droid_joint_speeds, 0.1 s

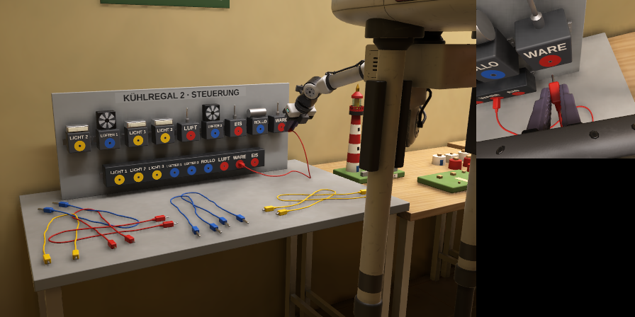R joints 57 112 -113 83 94 -33 33, 944 -189 198, 67 0 -74, -1 -100 -1, 14. Torso joints 674. Base. Camera -535 809 508, 86 -45 -24, -46 -89 0

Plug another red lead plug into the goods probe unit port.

[-0.01, -0.04, 0.03, -0.04, -0.02, -0.03, -0.03, 1.00, 0.002, 0.000, 0.000, 0.00]
